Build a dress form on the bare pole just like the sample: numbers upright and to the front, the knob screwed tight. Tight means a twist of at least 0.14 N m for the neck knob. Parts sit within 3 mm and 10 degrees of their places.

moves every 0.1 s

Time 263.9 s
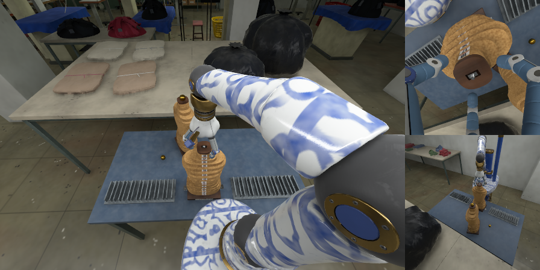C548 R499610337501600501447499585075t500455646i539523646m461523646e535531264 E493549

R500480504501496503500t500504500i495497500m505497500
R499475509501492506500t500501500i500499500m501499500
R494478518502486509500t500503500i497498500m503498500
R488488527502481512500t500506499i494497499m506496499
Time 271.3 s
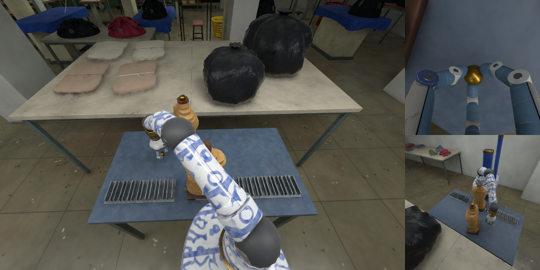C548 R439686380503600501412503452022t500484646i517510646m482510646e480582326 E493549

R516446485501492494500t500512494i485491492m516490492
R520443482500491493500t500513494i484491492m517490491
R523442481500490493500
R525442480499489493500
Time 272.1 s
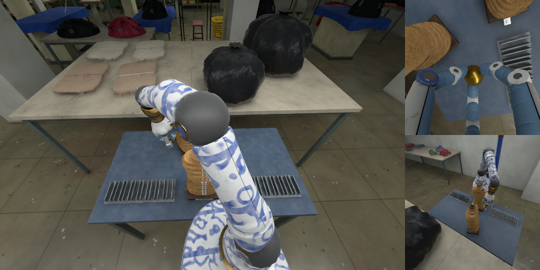C548 R461637365515599504432513428022t500484646i517510646m483511646e497547304 E493549

R536447485497490499500e533474475
R538448485496490501500e535478474
R539449484496489503500
R542451483495489504500
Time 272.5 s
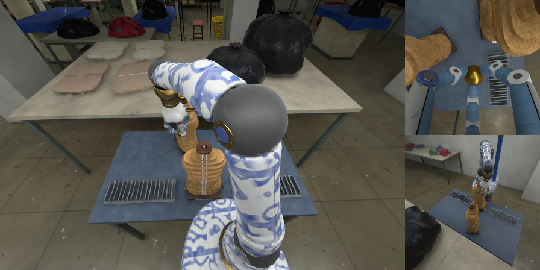C548 R478614358511599502444508418022t500484646i517510646m483511646e513536292 E493549

R543455480494488505500
R543463473495487506500
R541472465497486506500
R531485461499486504500
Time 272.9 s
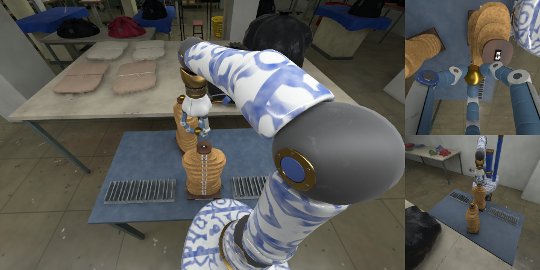C548 R495600345501600499460499408022t500484646i517510646m483511646e528531275 E493549

R520498464501488502500
R510506476501493501500
R504508489500497500500
hold
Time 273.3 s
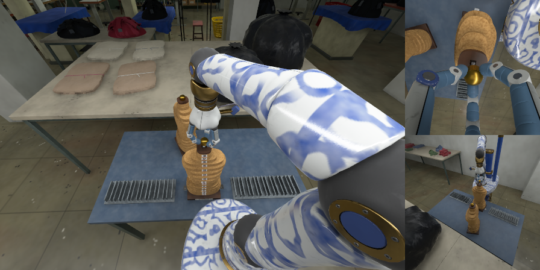C548 R499602337500600500469500405022t500484646i517510646m483511646e535531263 E493549

R500501500m516488491
hold
R500500500
hold
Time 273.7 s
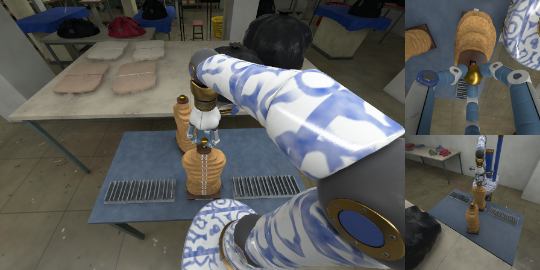C548 R499603337500600500469500405022t500484646i517510646m482510646e535531264 E493549

R499501501
R499502502
R499507501
R500511500
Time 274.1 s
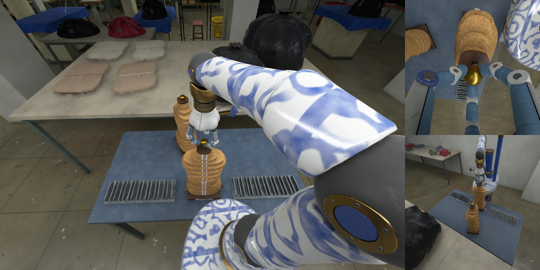C548 R499605337500600500469500405022t500484646i517510646m482510646e535531264 E493549

R501509500m517490491
hold
R500502500
hold
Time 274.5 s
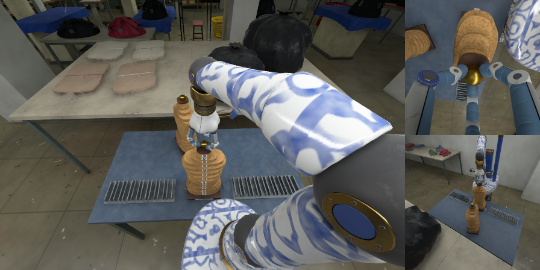C548 R499607337500600500469500405022t500484646i517510646m482510646e535531265 E493549

R500499501500499500500
R499499501
R499500501
R500501501
hold
R499502501i485490491
hold
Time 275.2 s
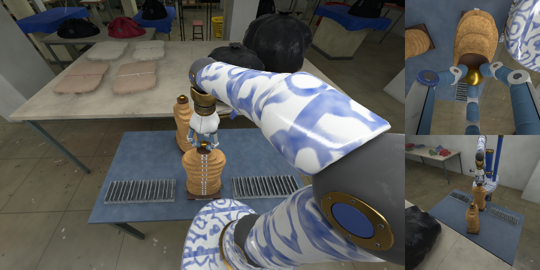C548 R499607337500600500470500405021t500484646i517510646m483510646e534531265 E493549

hold
R499501500500508500500
R499501499500518500500
R499501499500533500500
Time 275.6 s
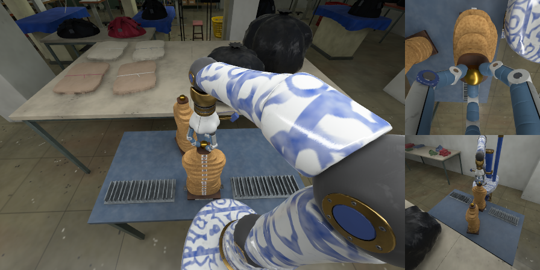C548 R499607337500600500452500412022t500484647i518509646m483511646e534531265 E493549

R499501500500546500500
R499501500500552500500
R499501500500553500500
R499501500500553500500i483493492m514488492
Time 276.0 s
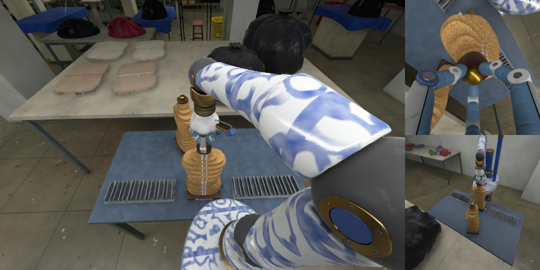C548 R499607337500600500405500470022t500483647i518508646m484511646e534531264 E493549

R499501500500554500500
R499501500500553500500
R499501501500553500500
R499501501500553500500
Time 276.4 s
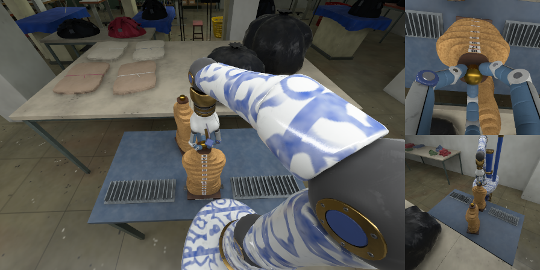C548 R499607337501600500412501548022t500483647i518509646m483510646e533531264 E493549

R499501501500553501500
R499501501500553501500
R499501501500553500500
R499501501500554500500
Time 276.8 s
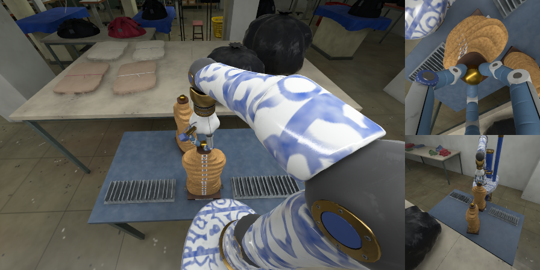C548 R499607336500600500473500596022t500483647i517509646m483509646e532531263 E493549

R500501501500554500500
R500501502500553500500
R500501502500553500500
R500501501501553500500
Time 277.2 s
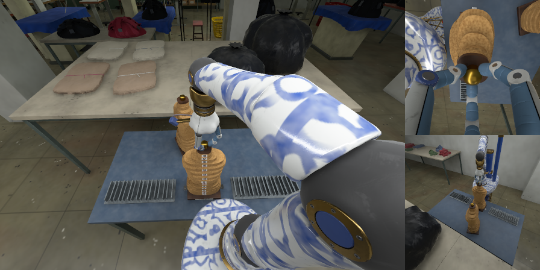C548 R498607337500600499550501586022t500483647i517509646m483509646e531531263 E493549

R500501501501553500500
R501501501500553500500
R501501501500553500500
R501501501500554500500
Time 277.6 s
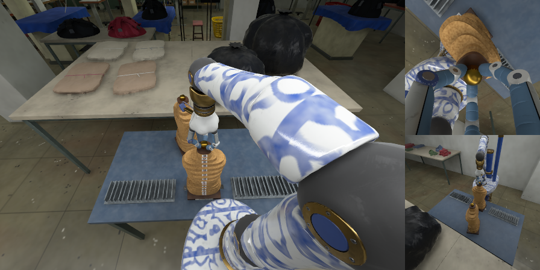C548 R499607337500600499597500524022t500483647i517509646m483509646e530531263 E493549

R501501500501554500500
R500501500501553500500i486493493
R500501500500552500500
R500501500500547500500
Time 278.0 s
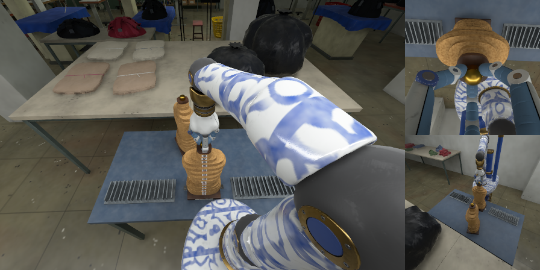C548 R498607337500600500586500449022t500483647i517509646m483509646e529531262 E493549

R500501500500540500500
R500501500500524500500
hold
hold
